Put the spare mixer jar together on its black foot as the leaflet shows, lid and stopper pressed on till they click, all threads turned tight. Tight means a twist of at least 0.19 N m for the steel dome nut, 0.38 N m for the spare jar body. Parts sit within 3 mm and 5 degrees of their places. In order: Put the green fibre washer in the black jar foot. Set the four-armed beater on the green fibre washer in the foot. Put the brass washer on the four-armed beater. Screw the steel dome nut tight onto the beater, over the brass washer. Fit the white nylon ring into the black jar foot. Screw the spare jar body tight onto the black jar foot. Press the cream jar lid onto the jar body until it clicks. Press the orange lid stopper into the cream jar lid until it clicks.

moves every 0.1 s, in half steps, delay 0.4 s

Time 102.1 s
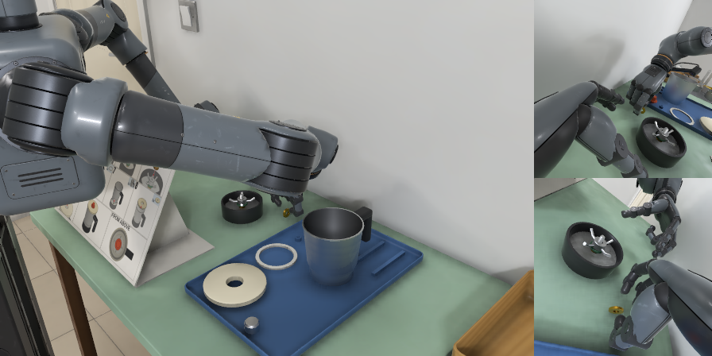C527 R505653504500600500453500588020t517521608i526572609m506544575r487540567e501572403 L479639534502556417400509504096t517513622i529394623m506393625r487460567e397551568

R491502507
R493502505
R493502505e501492508
R491502507e501494510
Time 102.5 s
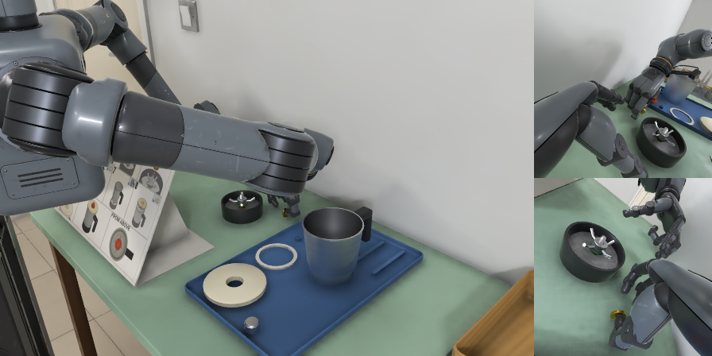C527 R503654506500600500453500588020t517521608i526572609m506544575r487540567e500573405 L479639534502556417400509504096t517513622i529394623m506393625r487460567e397551568

R493500507
R494502503
R498496500
R500492498
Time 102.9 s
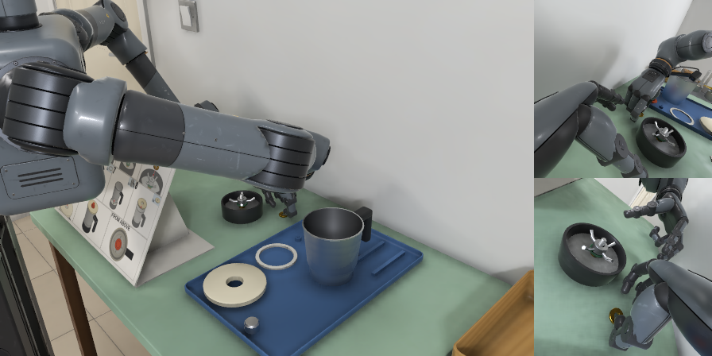C527 R502655507500600500453500588020t517521608i526572609m506544575r487540567e500573406 L479639534502556417400509504096t517513622i529394623m506393625r487460567e397551568

R507484495
R509480491
R507478489
R505480488
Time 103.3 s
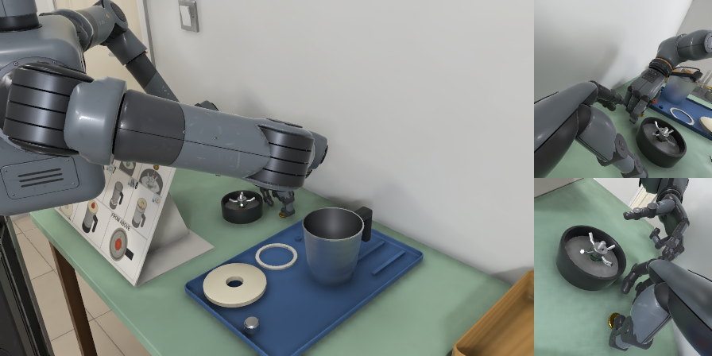C527 R501654508500600500453500588020t517521608i526572609m506544575r487540567e500573407 L479639534502556417400509504096t517513622i529394623m506393625r487460567e397551568

R503484486
R503490486
hold
hold
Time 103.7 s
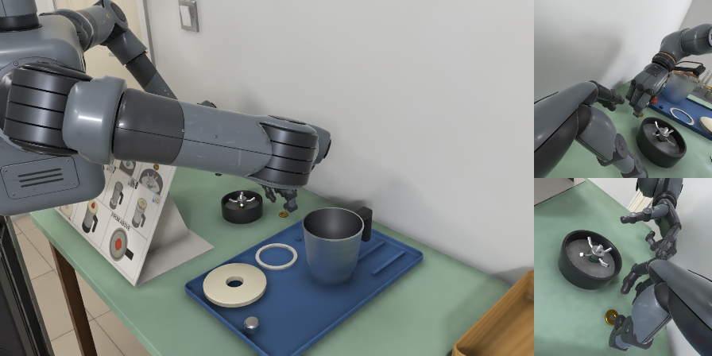C527 R502651507500600500453500588020t517521608i526572609m506544575r487540567e501571405 L479639534502556417400509504096t517513622i529394623m506393625r487460567e397551568

R500500500
hold
hold
hold
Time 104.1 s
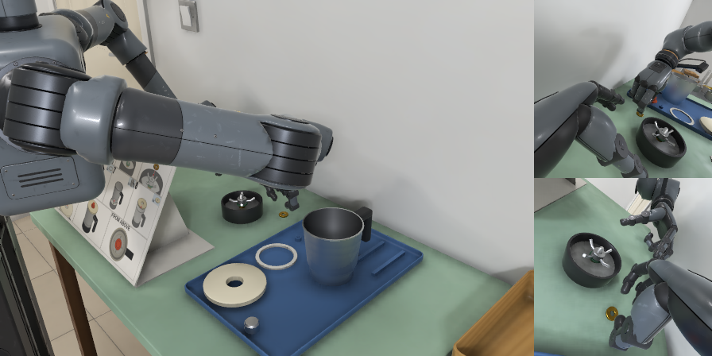C527 R503648504500600500453500588020t517521608i526572609m506544575r487540567e502569402 L479639534502556417400509504096t517513622i529394623m506393625r487460567e397551568

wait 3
R502514498
R506526497
R504528496
R502522498
R500512500
hold
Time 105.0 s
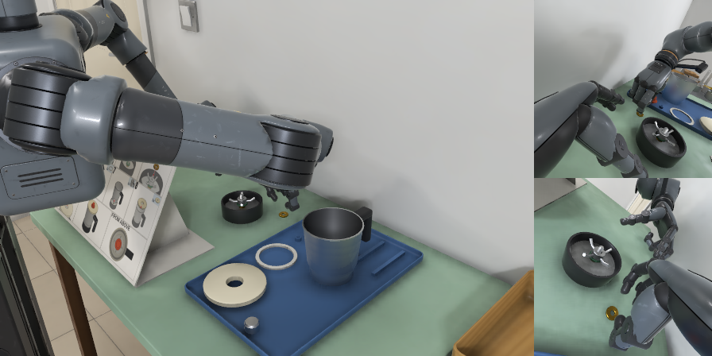C527 R503649504500600500453500588020t517521608i526572609m506544575r487540567e502570402 L479639534502556417400509504096t517513622i529394623m506393625r487460567e397551568

hold
hold
R500502498
R500506500
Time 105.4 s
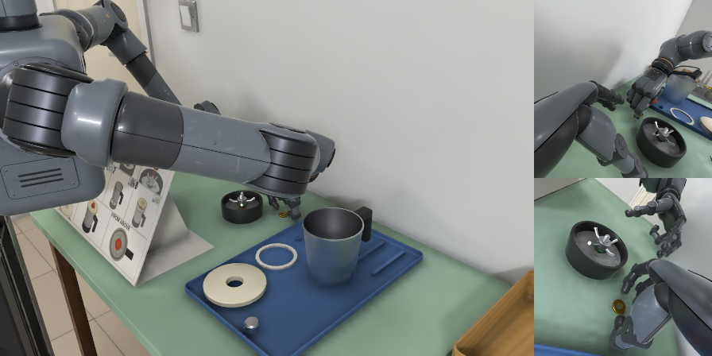C527 R504654504500600500453500588020t517521608i526572609m506544575r487540567e501573403 L479639534502556417400509504096t517513622i529394623m506393625r487460567e397551568

R500508500
R500508500
R500510500
R500510500
R500500500i500501500
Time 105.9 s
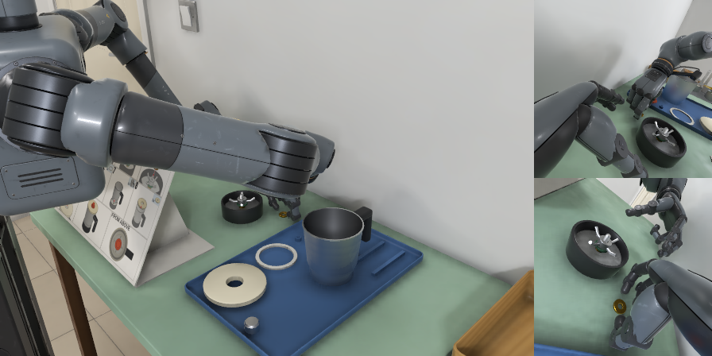C527 R504655504500600500453500588020t517521608i526572609m506544575r487540567e501573403 L479639534502556417400509504096t517513622i529394623m506393625r487460567e397551568

R500498498
hold
hold
hold
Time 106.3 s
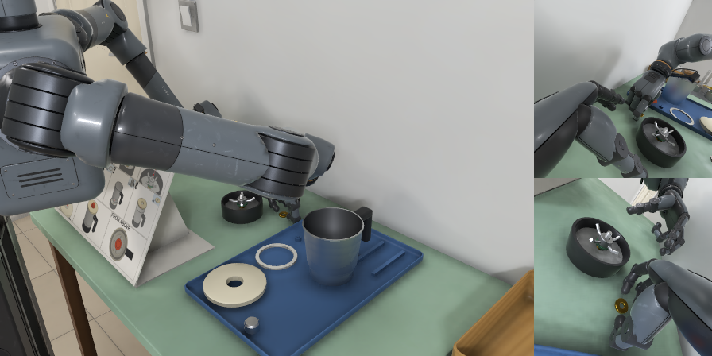C527 R504656504500600500453500588020t517521607i526571609m506544575r487540567e500574404 L479639534502556417400509504096t517513622i529394623m506393625r487460567e397551568

R500500500
Rt500502500i500499500
Rt500505500i500495500
hold
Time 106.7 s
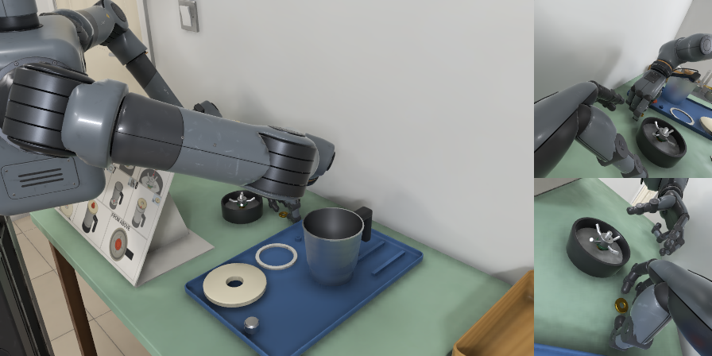C527 R504656504500600500453500588020t517521608i526572609m506544575r487540567e500574403 L479639534502556417400509504096t517513622i529394623m506393625r487460567e397551568

Ri500495500
Ri500495500
Rt500501500i500495500
Rt500502500i500495500
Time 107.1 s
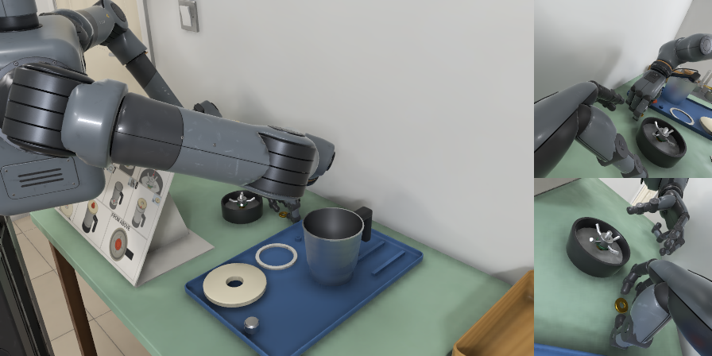C527 R504656504500600500453500588016t517524608i526569609m506544575r487540567e500574403 L479639534502556417400509504096t517513622i529394623m506393625r487460567e397551568

Rt500503500i500495500
Rt500504500i500495500
Rt500499500i500499500
R500502498t500501499i500498499m500500499r500500499
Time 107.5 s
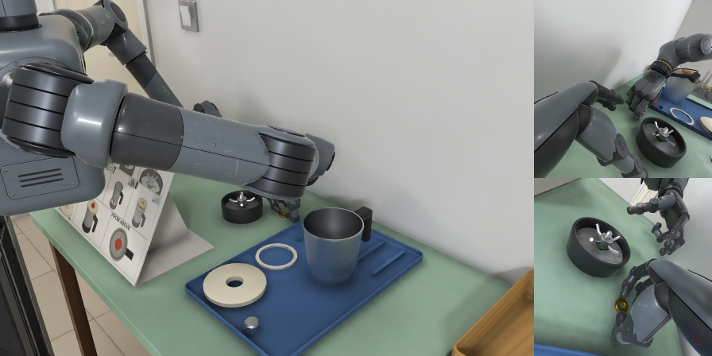C527 R504656504500600500453500588010t517526608i525563609m506544575r487540567e500574403 L479639534502556417400509504096t517513622i529394623m506393625r487460567e397551568

Rt501503498i500497497m500500497r500500497
Ri500497498
R500502500t501504499i500496498m500500497r500500497
Rt500503499m500500497r500500497
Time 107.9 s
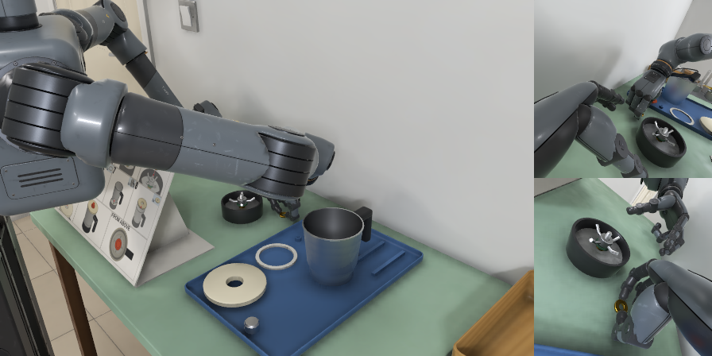C527 R504656504500600500453500588008t517528608i525560609m506544575r487540567e500574403 L479639534502556417400509504096t517513622i529394623m506393625r487460567e397551568

Rm500500497r500500497
R500504500
Rm500500497r500500497
R500502500
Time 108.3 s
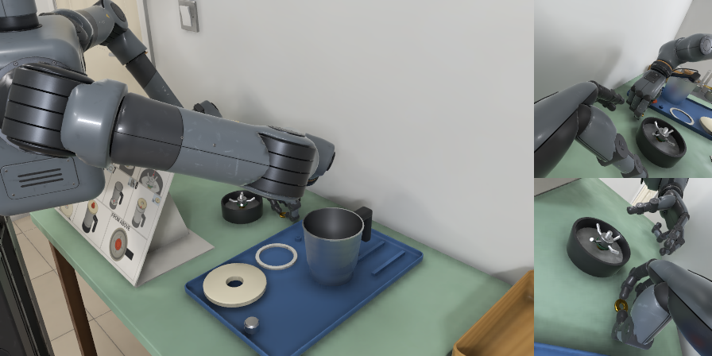C527 R504656504500600500453500588007t518529607i525561609m506544571r487540563e500574403 L479639534502556417400509504096t517513622i529394623m506393625r487460567e397551568

hold
Rm500501498r500501499
hold
hold
R500496500
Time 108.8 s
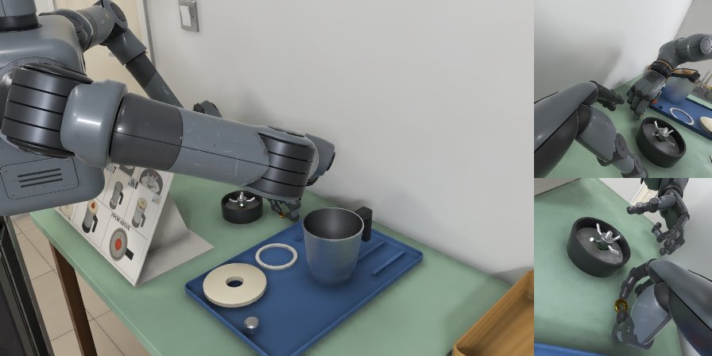C527 R504656504500600500453500588007t517529607i525561609m506544567r487540559e500574403 L479639534502556417400509504096t517513622i529394623m506393625r487460567e397551568

R500490500
R500486500
R498486500
R500484500
R502484500
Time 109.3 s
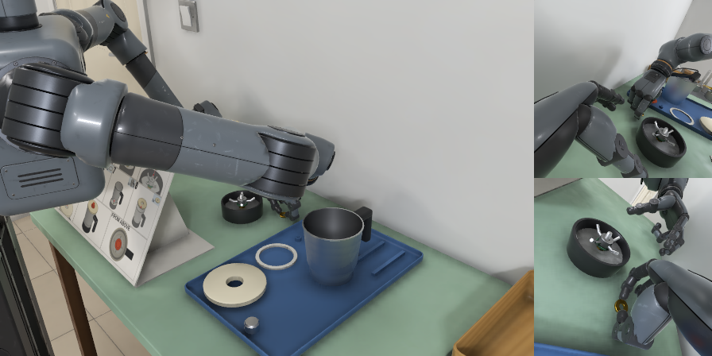C527 R504655504500600500453500588007t517529607i525560609m506545565r487541558e500574403 L479639534502556417400509504096t517513622i529394623m506393625r487460567e397551568

R500484500
R498484500
R500486500
R500488500
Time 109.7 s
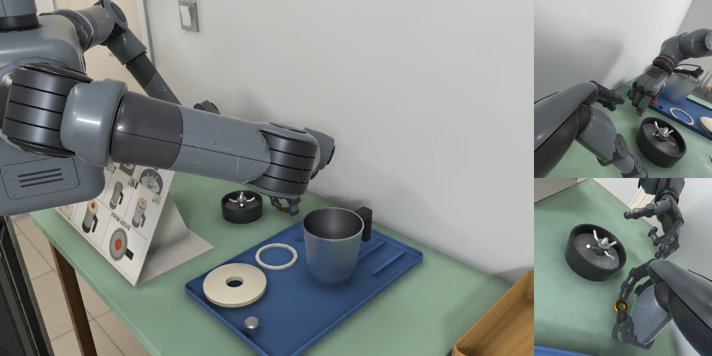C527 R504653504500600500453500588007t517529608i525560609m506545565r487541558e501573402 L479639534502556417400509504096t517513622i529394623m506393625r487460567e397551568

hold
hold
hold
hold
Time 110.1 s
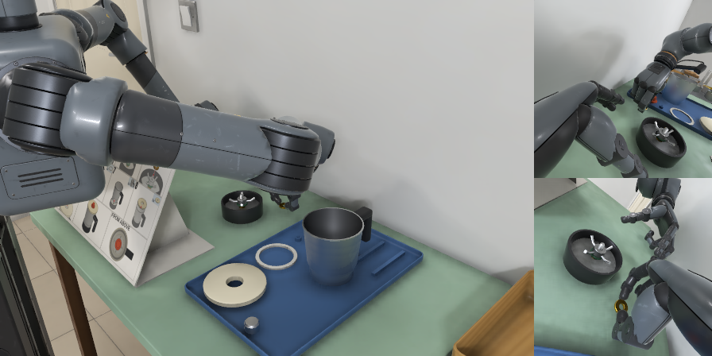C527 R504649504500600500453500588007t517529608i525560609m506545565r487541558e502571402 L479639534502556417400509504096t517513622i529394623m506393625r487460567e397551568

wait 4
R498482500500498500500
R494464501500494500500
R479462506500486500500
R459468508498478500500
R435474512498474500500e502484520
